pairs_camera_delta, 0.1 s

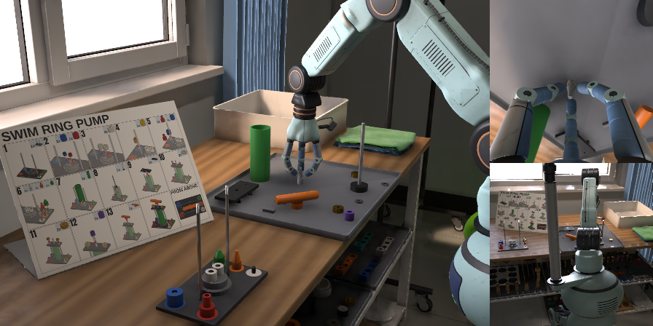R 152 18 1558, -2 93 36, -8 36 -93, 24, tips 0 -20 146, 17 10 146, -18 10 146. Base. Camera 565, 0 -95 -32

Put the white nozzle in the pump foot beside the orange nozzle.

position x=+0 y=+3 z=+1 grip=+1 thumb thumb_x=+0 thumb_y=+1 thumb_z=+0 index index_x=+0 index_y=+0 index_z=+0 middle middle_x=+0 middle_y=+0 middle_z=+0 | base forward=+0 left=+0 turn_left=+0.0
